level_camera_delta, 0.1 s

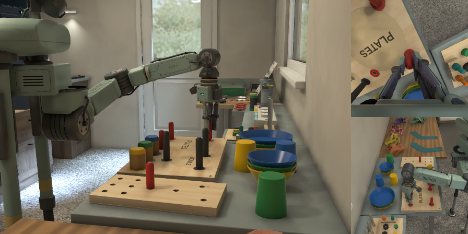R 120 272 1329, 0 100 0, 67 0 74, 18. Base. Camera 351, 0 18 98, 100 1 0

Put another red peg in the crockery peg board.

R500514500500500500491 B500500500
